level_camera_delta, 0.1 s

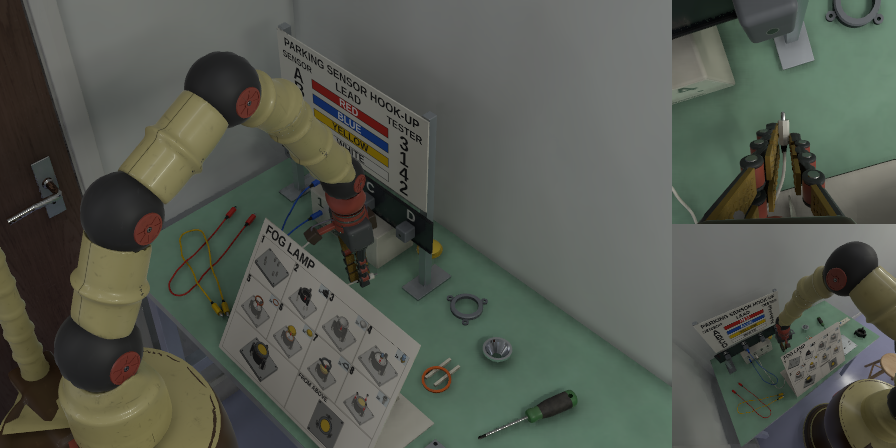R -11 1409 1320, 10 99 4, 44 -1 -90, 11. Camera 1496, -3 69 72, 100 4 0

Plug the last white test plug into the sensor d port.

R515448500499482500489
